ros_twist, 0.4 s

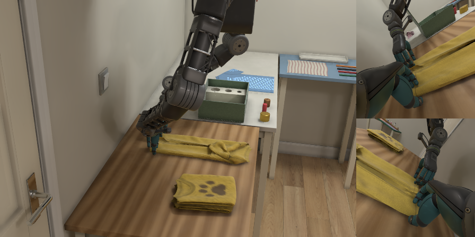R 271 -77 19, 3 9 -100, 25 96 9, 34, tips 15 23 124, 21 71 125, 4 71 125, -13 72 122. L 275 68 18, 0 -9 -100, -13 99 -9, 34, tips 15 -23 124, 21 -71 125, 4 -71 125, -12 -72 122. Base. Camera -72 1683 965, 14 -89 -44, -99 -16 2

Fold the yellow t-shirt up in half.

right_twist: {linear: {x: 0.001, y: 0.000, z: -0.001}, angular: {x: 0.01, y: 0.00, z: 0.00}}
right_gripper: {position: 0.034}
right_thumb: {thumb_x: 0.000, thumb_y: 0.000, thumb_z: 0.000}
right_index: {index_x: 0.000, index_y: 0.000, index_z: 0.000}
right_middle: {middle_x: 0.000, middle_y: 0.000, middle_z: 0.000}
right_ring: {ring_x: 0.000, ring_y: 0.000, ring_z: 0.000}
left_twist: {linear: {x: 0.001, y: 0.001, z: -0.001}, angular: {x: 0.00, y: -0.01, z: -0.01}}
left_gripper: {position: 0.034}
left_thumb: {thumb_x: 0.000, thumb_y: 0.000, thumb_z: 0.000}
left_index: {index_x: 0.000, index_y: 0.000, index_z: 0.000}
left_middle: {middle_x: 0.000, middle_y: 0.000, middle_z: 0.000}
left_ring: {ring_x: 0.000, ring_y: 0.000, ring_z: 0.000}
cmd_vel: {linear: {x: 0.000, y: 0.000}, angular: {z: 0.000}}
